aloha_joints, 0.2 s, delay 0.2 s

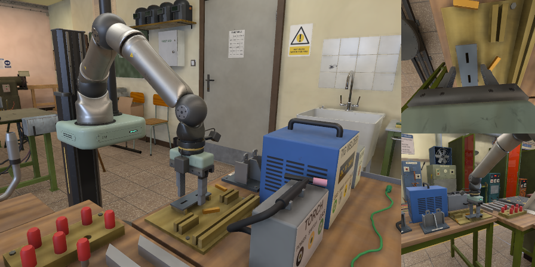R joints 20 59 20 74 -22 51 -85, 670 -94 33, 0 0 -100, 100 0 0, 59. Torso joints 461. Camera 1088 -561 354, -62 75 -24, 77 64 1
[0.352, 1.028, 0.353, 1.286, -0.388, 0.894, -1.481, 0.54, 0.461]

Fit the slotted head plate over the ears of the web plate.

[0.352, 1.028, 0.353, 1.286, -0.388, 0.894, -1.481, 0.03, 0.461]
